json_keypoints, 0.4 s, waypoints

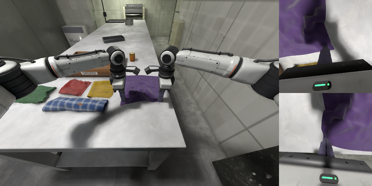R 516 -121 13, 0 0 -100, 100 -10 0, 2. L 514 95 14, -1 0 -100, -100 -4 1, 0. Base. Head 0 45. Camera 150 0 428, 71 0 -71, 0 -100 0
{"right": {"points": [516.2, -120.4, 133.2, 504.9, -119.6, 13.3, 526.7, -121.8, 13.2]}, "left": {"points": [514.9, 94.7, 133.9, 504.3, 94.3, 13.9, 524.3, 95.1, 13.8]}, "base": [0.0, 0.0, 0.000], "head": [-0.001, 0.784]}

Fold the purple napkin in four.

{"right": {"points": [517.4, -120.8, 127.7, 506.8, -120.7, 7.8, 526.7, -122.6, 7.7]}, "left": {"points": [515.1, 94.7, 136.9, 492.9, 93.9, 17.1, 535.8, 95.5, 16.8]}, "head": [-0.003, 0.783]}
